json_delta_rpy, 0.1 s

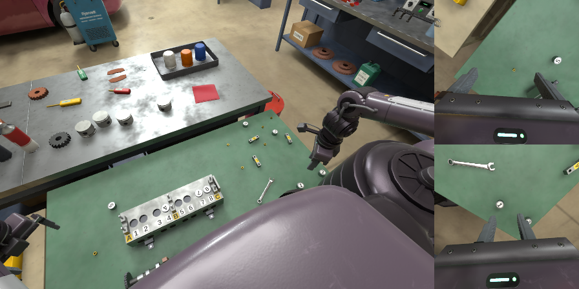R 212 -547 165, 0 0 -100, 51 -86 0, 40. L 479 305 183, 0 0 -100, 50 -87 0, 110. Base. Head -36 54. Camera 112 -45 791, 47 -34 -81, -59 -81 0

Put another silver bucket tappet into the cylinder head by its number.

{"right": {"position": {"x": -8.5, "y": -20.7, "z": -6.4}, "rotation": {"roll": 0.0, "pitch": -0.4, "yaw": -2.5}}}
